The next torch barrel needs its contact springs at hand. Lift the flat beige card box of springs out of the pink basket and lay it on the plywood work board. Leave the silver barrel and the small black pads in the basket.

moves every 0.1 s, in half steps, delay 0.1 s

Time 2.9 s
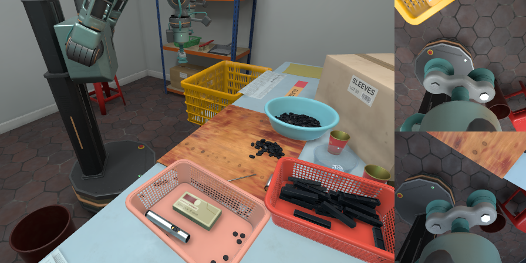C533 R488557447499600500517500402040e433480494 L492554564500600500519500402040e421487594

hold
R501504488500498500500
R501510470500494500500
R505518446499488498500
R507528423497482499500
R508536404497478499500
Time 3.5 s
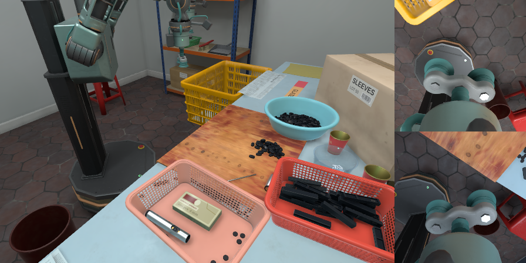C533 R489560436500600499525500403040e438482487 L492554564500600500519500402040e421487594

R509538397497478499500
R509540395497478499500
R509544395497478499500
R509546397496480497500
R509548397496480497500
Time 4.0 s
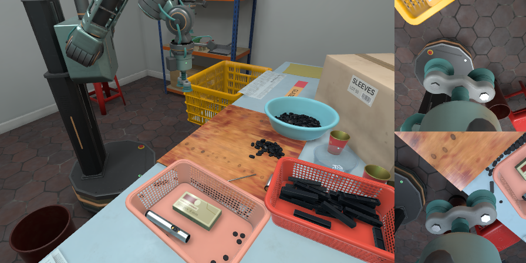C533 R492572409501600498544498410040e447492466 L492554564500600500519500402040e421487594

R508550398496478497500
R508552398497478499500
R508556400497478499500
R508558404496478497500
R509564406496478497500
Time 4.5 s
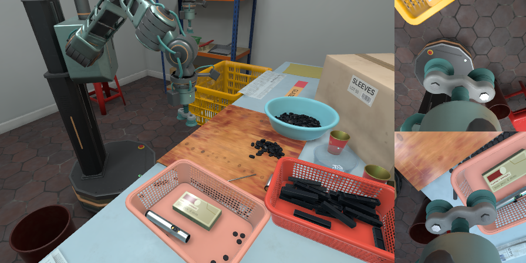C533 R494586382502600497561496421040e450509442 L492554564500600500519500402040e421487594

R509568411496478497500
R509574415496480497500
R510580421496478497500
R510586430496478497500
R508592440496478497500
